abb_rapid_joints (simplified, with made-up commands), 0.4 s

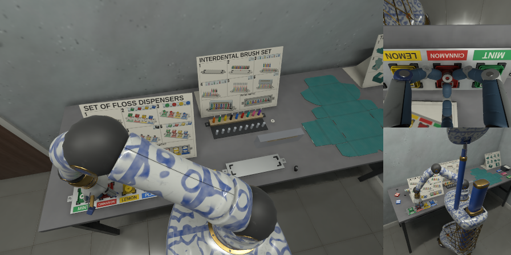R joints -66 51 -2 97 2 32 3, 266 442 24, 0 0 -100, 49 87 0, 24, tips 0 -20 132, 17 10 132, -17 10 132. Torso joints 568. Base. Head -10 57. Camera 9 139 799, 54 -10 -83, -17 -98 0
MoveAbsJ [-66.2,51.1,-1.6,97.1,2.1,31.7,2.5], v10, fine, tool0;
g_MoveTo 23.8;
Set_thumb [0.0,-19.8,131.6];
Set_index [17.1,10.3,132.1];
Set_middle [-17.4,9.8,131.8];
Set_torso [567.8];
Set_base [0.0,0.0,0.0];
Set_head [-10.0,56.6];

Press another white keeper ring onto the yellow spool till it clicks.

MoveAbsJ [-66.2,50.4,-1.6,97.4,2.1,32.1,2.5], v20, fine, tool0;
g_MoveTo 29.9;
Set_thumb [0.0,-22.6,132.6];
Set_index [20.2,12.0,132.1];
Set_middle [-20.1,11.0,132.8];
Set_base [0.0,-0.1,0.0];
